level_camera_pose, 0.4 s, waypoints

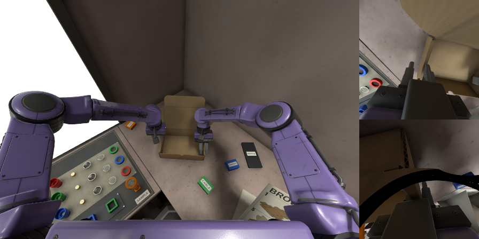R 133 703 326, 6 86 -51, 99 -10 -4, 17. L -117 651 377, 1 100 1, 100 -1 -2, 28. Base. Head 0 52. Camera 736, 0 79 62, 100 0 0
R533676331506586449599490496017 L471663344501600501600499498028 B500500500 E500500

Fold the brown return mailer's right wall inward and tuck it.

R533680332509584447599488498014 L470665344500600500600500498028
